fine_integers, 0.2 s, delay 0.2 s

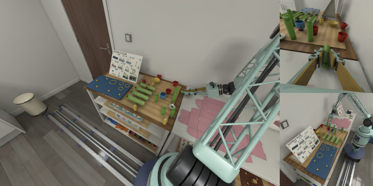R 543 -501 34, 65 57 -50, 66 -76 0, 26. Base. Head -20 43. Camera 58 181 666, 69 -25 -68, -34 -94 0
54274,-50097,3372,-23021,-8605,-13250,2629,0,0,0,-3478,7521

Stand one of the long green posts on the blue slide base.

54512,-49716,8257,-23120,-8950,-12794,2053,17,10,1,-3485,7521
